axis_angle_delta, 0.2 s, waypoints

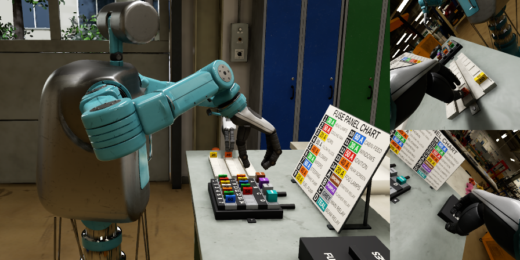R 417 -327 245, 0 0 -100, 100 1 0, 27, tips 15 26 124, 21 68 126, 4 68 125. L 456 435 59, 0 -17 -98, 0 98 -17, 14, tips 15 -32 124, 21 -62 126, 4 -61 125. Base. Camera 219 -1284 559, 6 97 -24, 100 -6 1

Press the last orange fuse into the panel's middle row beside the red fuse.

right position: 0.0 0.1 0.0; rotation: -0.09 -0.11 -0.99 0.6; thumb: 0.0 0.0 0.0; index: 0.0 0.0 0.0; middle: 0.0 0.0 0.0
left position: 0.0 0.1 -0.9; rotation: 0.80 -0.60 0.09 0.4; gripper: 1.3; thumb: 0.0 -0.2 0.0; index: 0.0 0.2 0.0; middle: 0.0 0.1 0.0
base: 0.0 0.0 0.0
